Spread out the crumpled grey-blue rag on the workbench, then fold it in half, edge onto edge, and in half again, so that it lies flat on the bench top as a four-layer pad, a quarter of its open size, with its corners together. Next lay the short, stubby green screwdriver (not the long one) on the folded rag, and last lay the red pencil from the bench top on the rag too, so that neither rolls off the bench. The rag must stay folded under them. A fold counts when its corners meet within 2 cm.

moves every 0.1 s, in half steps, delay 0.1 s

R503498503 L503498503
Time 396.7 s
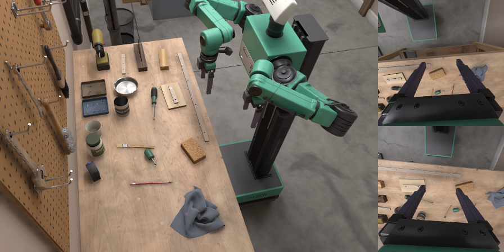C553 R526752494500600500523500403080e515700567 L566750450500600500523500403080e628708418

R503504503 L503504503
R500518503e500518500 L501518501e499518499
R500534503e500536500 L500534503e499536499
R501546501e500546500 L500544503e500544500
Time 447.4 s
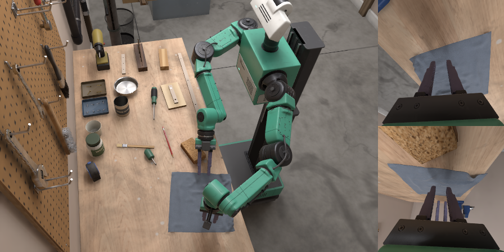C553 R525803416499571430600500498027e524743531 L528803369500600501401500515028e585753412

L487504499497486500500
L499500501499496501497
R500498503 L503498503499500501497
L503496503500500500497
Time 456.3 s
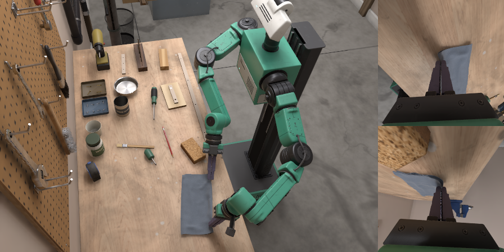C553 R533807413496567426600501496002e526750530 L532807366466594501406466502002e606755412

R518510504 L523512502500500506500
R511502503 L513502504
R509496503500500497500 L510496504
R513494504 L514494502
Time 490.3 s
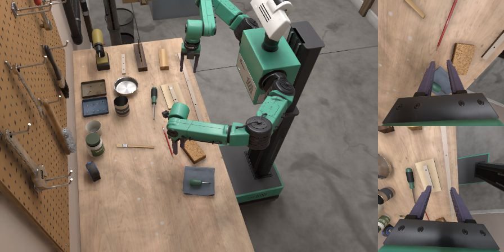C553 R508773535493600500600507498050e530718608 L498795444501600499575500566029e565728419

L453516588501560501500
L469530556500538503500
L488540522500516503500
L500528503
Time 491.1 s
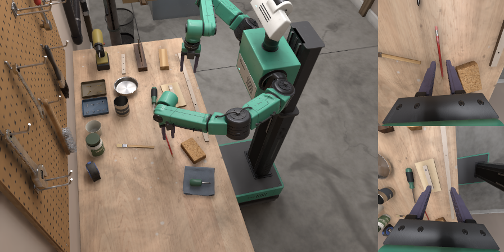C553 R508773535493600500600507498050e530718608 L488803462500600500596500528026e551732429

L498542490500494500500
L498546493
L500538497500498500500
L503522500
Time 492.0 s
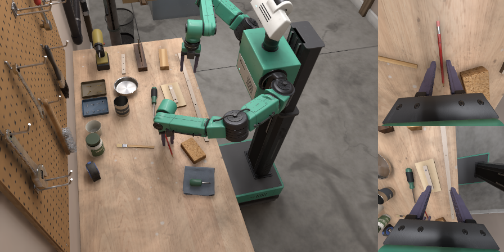C553 R508773535493600500600507498050e530718608 L487813460500600500595500531026e550736430

hold
hold
hold
L503500500
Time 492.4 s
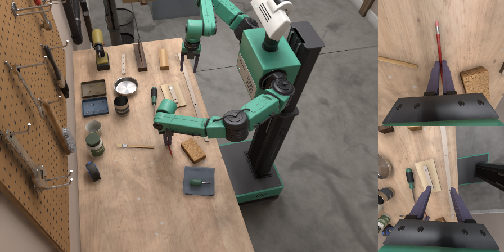C553 R508773535493600500600507498050e530718608 L487813461500600500595500531006e550736430

L503496500
L503470500
L504440498500498500500e506470497
L514420488500488500500e517460488
L528418474500476500500
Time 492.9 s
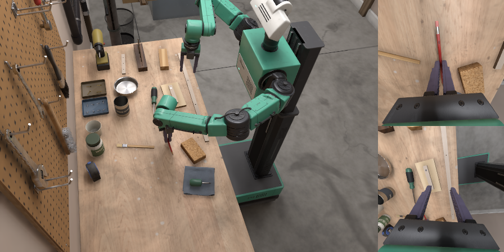C553 R508773535493600500600507498050e530718608 L487805460500600500594500533006e551733429

L544444454500460500500
L555476439500446500500
L558494433501442499500
L558502433500442497500
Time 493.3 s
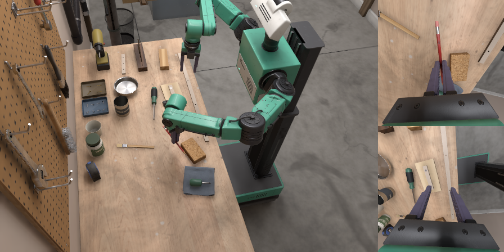C553 R508773535493600500600507498050e530719608 L497795449499600500579501562006e561728421

L559504435500442497500
L559502435499442499500
L559500438500442500500
L559504438500442500500
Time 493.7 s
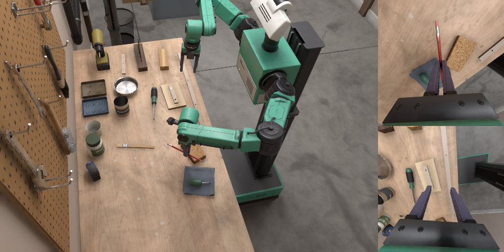C553 R508773535493600500600507498050e530719608 L509795435499600500544500590006e576730413

L558512436499442499500
L552524442499448499500
L533538465499468499500
L512544487500488500500
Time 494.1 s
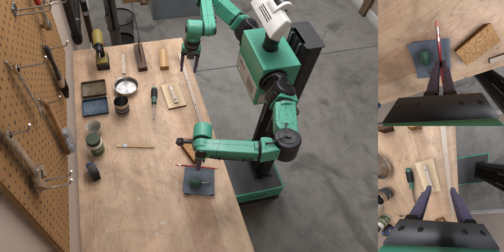C553 R508773535493600500600507498050e530719608 L521800422499600500505500600006e591734409

L501528499
hold
hold
L503498503500500500500
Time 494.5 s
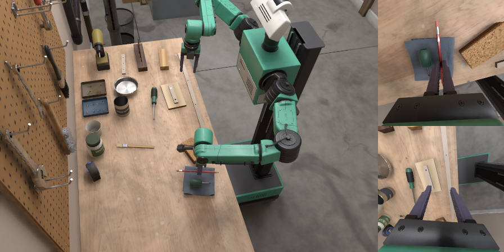C553 R508773535493600500600507498050e530719608 L521805421500600500503500600006e592736409

L503500503
L501512501
L500524500
L501526501
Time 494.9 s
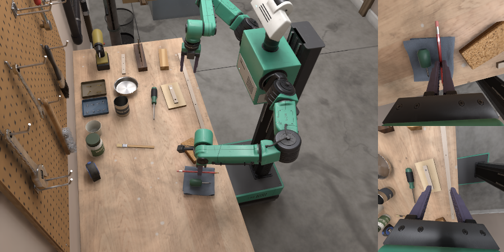C553 R508773535493600500600507498050e530719608 L521807421500600500503500600006e592736409

L501522501500500500512
L501512501
Le499492501
hold
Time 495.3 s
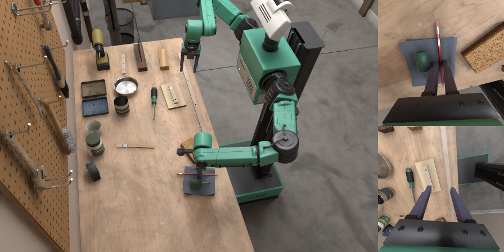C553 R508773535493600500600507498050e530719608 L521811421500600500503500600018e591737409

hold
hold
hold
L501472501
L503444503499500501508
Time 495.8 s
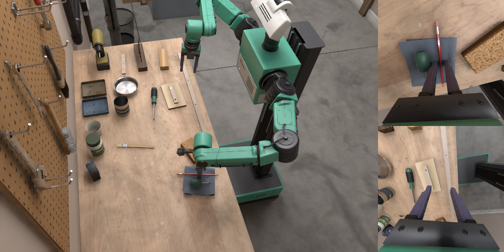C553 R508773535493600500600507498050e530718608 L521811421500600500503500600018e591736409

L510424504
L517414505500500500524
L526414508
L530418509500500497508
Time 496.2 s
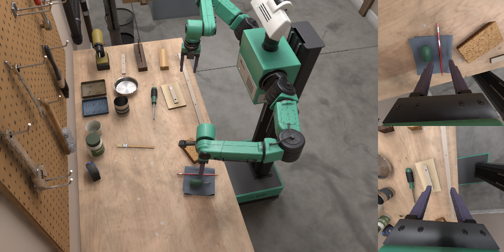C553 R508773535493600500600507498050e530718608 L523796421499600500503500600042e595734409

L528434508
L521454507
L511476505
L504492501500500500500
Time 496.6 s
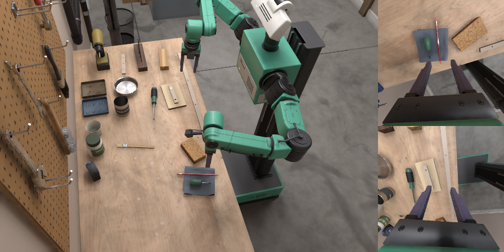C553 R508773535493600500600507498050e530718608 L528782423500600500503500600050e598734409

hold
hold
hold
hold
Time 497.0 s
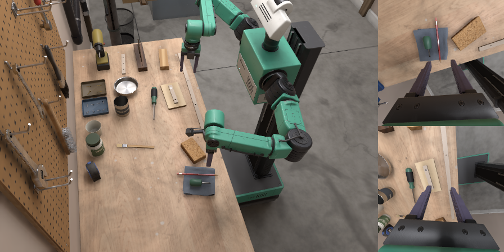C553 R508773535493600500600507498050e529718608 L529781423500600500503500600050e599734409

hold
hold
hold
hold
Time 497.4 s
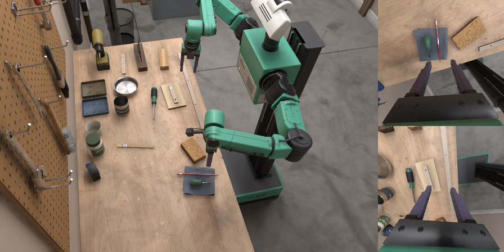C553 R508773535493600500600507498050e530718608 L529781423500600500503500600050e598734409

hold
hold
hold
hold
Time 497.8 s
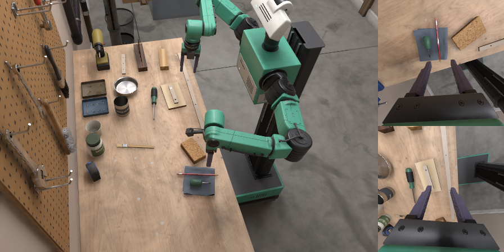C553 R508773535493600500600507498050e530718608 L529781423500600500503500600050e598734409

done
